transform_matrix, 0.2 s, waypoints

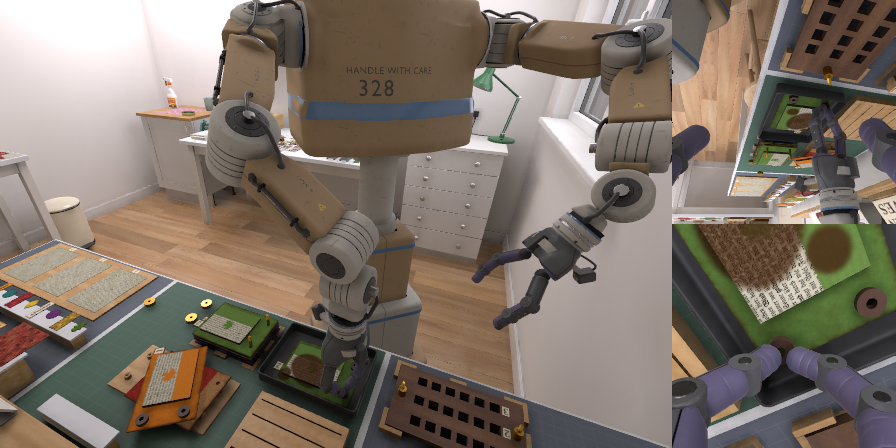R 396 -216 33, 1 0 -100, -34 94 0, 3, tips 0 -10 146, 0 9 145. L 413 36 195, -21 -53 -82, 93 -38 0, 95, tips 0 56 146, 0 -55 147. Base. Camera 735 -343 560, -84 26 -48, 29 96 1
right matrix: -0.939 -0.343 0.007 0.396 -0.343 0.939 0.001 -0.216 -0.007 -0.001 -1.000 0.033; gripper: 0.003; thumb: 0.000 -0.010 0.146; index: 0.000 0.009 0.145
left matrix: 0.309 0.927 -0.212 0.413 0.758 -0.375 -0.534 0.036 -0.575 0.004 -0.818 0.195; gripper: 0.095; thumb: 0.000 0.056 0.146; index: 0.000 -0.055 0.147
base: 0.000 0.000 0.000

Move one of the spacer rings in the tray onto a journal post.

right matrix: -0.939 -0.343 0.006 0.389 -0.343 0.939 0.002 -0.223 -0.006 0.000 -1.000 0.043; gripper: 0.000; thumb: 0.000 -0.007 0.144; index: 0.000 0.004 0.143
left matrix: 0.309 0.927 -0.212 0.413 0.758 -0.375 -0.533 0.036 -0.574 0.004 -0.819 0.195; index: 0.000 -0.056 0.147
